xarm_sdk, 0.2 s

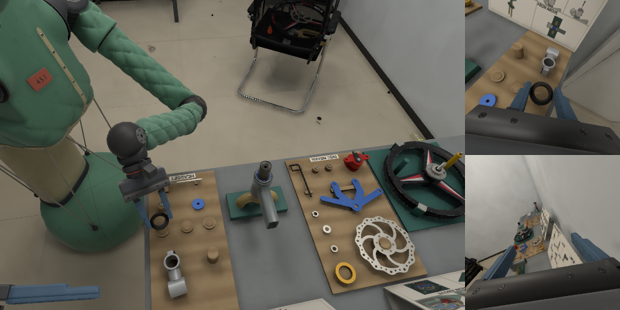R 699 -599 448, 91 33 -23, 30 -94 -16, 110. L 600 -312 82, 48 -54 -69, -74 -67 0, 45. Base. Camera 816 -568 772, -10 58 -81, 97 23 5
right.set_servo_cartesian([698.9, -598.5, 448.4, -145.8, -73.6, -15.2])
right.set_gripper_position(850)
left.set_servo_cartesian([600.1, -311.5, 82.2, 179.8, -46.2, -47.9])
left.set_gripper_position(346)
base.move(0.0, 0.0, 0.0)

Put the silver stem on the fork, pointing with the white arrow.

right.set_servo_cartesian([698.7, -598.7, 448.4, -145.6, -73.6, -15.4])
left.set_servo_cartesian([605.0, -309.0, 92.7, 179.8, -46.3, -47.9])
left.set_gripper_position(273)
